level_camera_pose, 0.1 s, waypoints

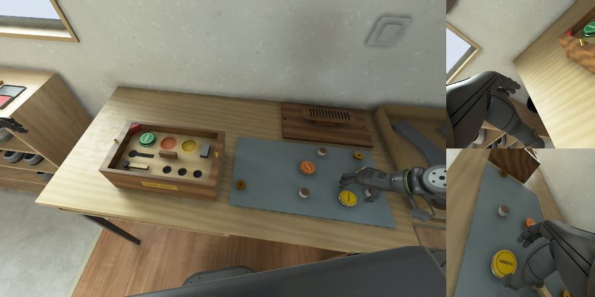R 391 557 237, 0 100 0, -77 0 64, 58, tips 13 4 105, 20 74 106, 5 74 105, -8 34 55, -18 33 50. L -540 402 299, 0 100 0, -11 0 -99, 81, tips 13 10 103, 18 -89 104, 3 -90 105, -11 -90 102, -24 -88 86. Base. Head -9 54. Camera 1493, 0 81 58, 100 0 0
R598639309500600500423500564058t500500500i500500500m500500500r500500500l500500500 L365601325500600500489500401081t500500500i500500500m500500500r500500500l500500500 B500500500 E500500

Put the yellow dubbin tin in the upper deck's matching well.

R598642309500600500422500562057r500500498l500500498 L365601325500600500490500400081 E501500
